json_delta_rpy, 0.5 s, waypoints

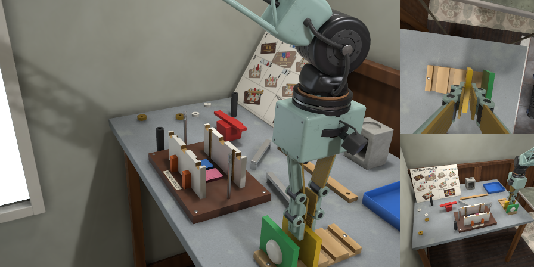R 998 -273 88, 0 0 -100, -100 -1 0, 11. Base. Camera 580 -729 571, 37 81 -45, 91 -41 0

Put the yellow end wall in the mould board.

{"arm": {"position": {"x": 0.0, "y": 0.0, "z": 30.6}, "rotation": {"roll": 0.0, "pitch": 0.0, "yaw": 0.8}, "grip": 0.00}}
